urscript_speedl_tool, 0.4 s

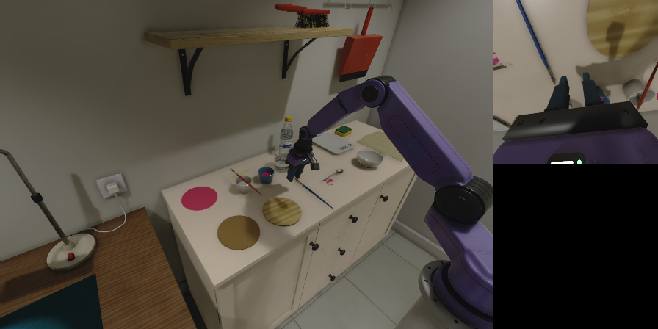R 192 564 760, -10 98 15, -84 0 -55, 28. Camera 646, 0 55 83, 100 0 0

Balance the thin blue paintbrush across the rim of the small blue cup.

speedl(in_tool([0.112, -0.147, 0.039, 0.03, -0.01, 0.08]), a=5)
rq_move(178)
